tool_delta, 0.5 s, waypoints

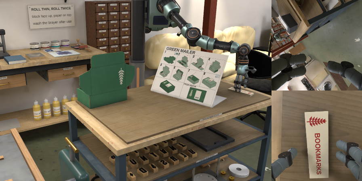R 657 590 1728, 4 100 -4, -72 0 -70, 73, tips 0 -45 146, 12 44 147, -12 44 147. L 476 442 2511, 34 58 -74, 26 70 67, 34, tips 0 26 129, 12 -25 130, -12 -25 130. Base. Camera 636, 0 33 94, 100 0 0

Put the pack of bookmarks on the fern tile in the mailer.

R500502520500500501501t500500500i500500500m500500500 L500500500500500500501t500500500i500500500m500500500 B500500500
